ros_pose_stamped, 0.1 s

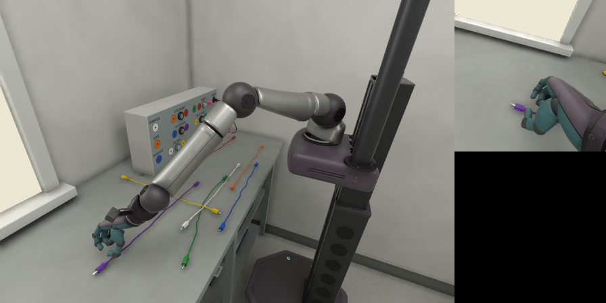R 557 574 881, 4 43 -90, 100 -9 1, 13, tips 17 27 107, 17 67 108, 6 43 74, -10 40 66, -21 39 59. Base. Camera 74 862 1455, 34 -82 -45, -92 -40 4
pose: {position: {x: 0.5574, y: 0.5738, z: 0.8815}, orientation: {x: -0.718, y: -0.659, z: -0.167, w: 0.149}}
gripper: {position: 0.0128}
thumb: {thumb_x: 0.0172, thumb_y: 0.0273, thumb_z: 0.1066}
index: {index_x: 0.0172, index_y: 0.0670, index_z: 0.1078}
middle: {middle_x: 0.0060, middle_y: 0.0431, middle_z: 0.0741}
ring: {ring_x: -0.0101, ring_y: 0.0402, ring_z: 0.0663}
little: {little_x: -0.0215, little_y: 0.0387, little_z: 0.0593}
base: {forward: 0.0000, left: 0.0000, turn_left: 0.000}

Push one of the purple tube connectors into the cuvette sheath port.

pose: {position: {x: 0.5570, y: 0.5763, z: 0.8733}, orientation: {x: -0.717, y: -0.660, z: -0.167, w: 0.149}}
gripper: {position: 0.0127}
thumb: {thumb_x: 0.0172, thumb_y: 0.0273, thumb_z: 0.1060}
index: {index_x: 0.0170, index_y: 0.0673, index_z: 0.1079}
middle: {middle_x: 0.0059, middle_y: 0.0432, middle_z: 0.0741}
ring: {ring_x: -0.0101, ring_y: 0.0403, ring_z: 0.0666}
little: {little_x: -0.0212, little_y: 0.0386, little_z: 0.0592}
base: {forward: 0.0003, left: -0.0001, turn_left: 0.001}
